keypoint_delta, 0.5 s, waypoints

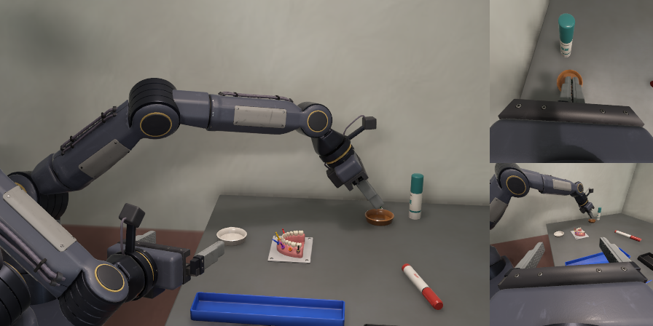R -102 531 1034, 43 14 89, 90 -6 -43, 110. L 261 641 1428, 61 79 -2, 0 -3 -100, 2. Camera 1537, -1 36 93, 100 1 0

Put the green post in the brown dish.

R500500501500500499500499499 L498506496504497513504495504
